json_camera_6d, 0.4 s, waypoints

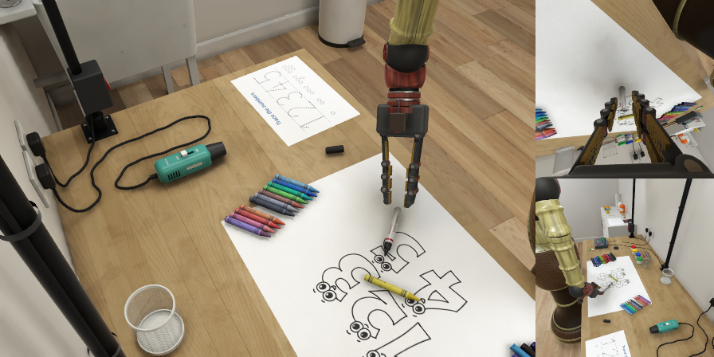R 262 33 1010, -1 99 15, 89 8 -44, 30. Camera 835, -4 -67 -74
{"arm": {"position": [0.262, 0.033, 1.010], "rotation": [0.449, -0.128, 0.884, 0.894, 0.077, -0.442], "gripper": 0.030}}

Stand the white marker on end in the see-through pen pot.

{"arm": {"position": [0.261, 0.053, 1.029], "rotation": [0.448, -0.127, 0.885, 0.894, 0.076, -0.442], "gripper": 0.024}}
